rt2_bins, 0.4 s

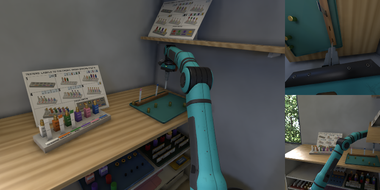R 937 -273 150, 1 0 -100, 91 40 1, 0. Camera -93 339 488, 86 -34 -38, -35 -94 5

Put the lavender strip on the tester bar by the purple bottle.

0 85 181 131 128 128 132 255
